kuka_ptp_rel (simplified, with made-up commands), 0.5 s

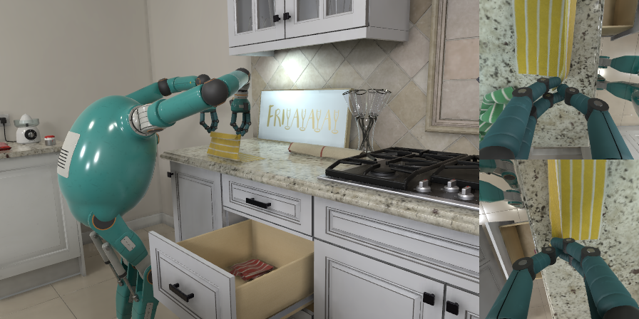R joints 109 100 -68 111 -64 93 -137, 424 -332 1045, 1 13 -99, 100 -4 1, 0, tips 0 -2 144, 12 -5 144, -12 5 147. L joints 128 38 -77 93 -70 83 -98, 440 -69 1035, 1 -15 -99, -100 3 -2, 0, tips 0 5 145, 12 -5 147, -12 3 143. Torso joints 421. Base. Camera -569 -1666 1242, 58 79 -19, 80 -60 -3

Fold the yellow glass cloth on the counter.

R: PTP_REL {A1 0.91, A2 -7.97, A3 -6.02, A4 -11.08, A5 -0.74, A6 1.49, A7 -3.95}
R: GRIP(0.1)
L: PTP_REL {A1 -3.42, A2 -3.68, A3 -0.65, A4 -11.54, A5 1.64, A6 2.13, A7 -8.58}
L: GRIP(0.5)
